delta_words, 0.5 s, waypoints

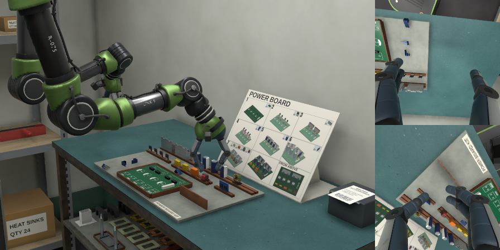R 66 529 1387, 0 100 0, -100 0 3, 33, tips 0 -26 146, 12 24 147, -12 24 147. L -281 479 1808, 0 100 0, -57 0 82, 126, tips 0 75 145, 12 -74 147, -12 -74 147. Base. Camera 654, 0 28 96, 100 0 0

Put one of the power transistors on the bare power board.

R near 1 open 1t500500500i500500500m500500500 L near 1 B500502541
